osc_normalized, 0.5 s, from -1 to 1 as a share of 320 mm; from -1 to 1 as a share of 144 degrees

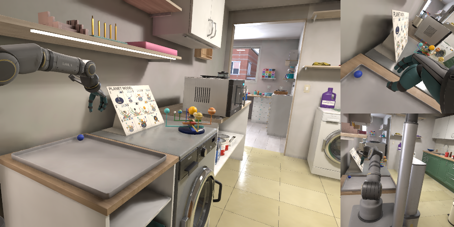R 153 -622 179, 29 1 -96, -2 -100 -2, 38, tips 12 14 104, 18 65 105, 4 65 105. Base. Camera -581 23 348, 47 -86 -18, -87 -48 5

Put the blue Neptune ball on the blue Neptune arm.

[0.227, -0.021, -0.220, -0.005, -0.016, -0.013, -0.03, 0.000, -0.005, 0.000, 0.000, 0.007, 0.000, 0.000, 0.003, 0.000, 0.000, 0.000, 0.000]
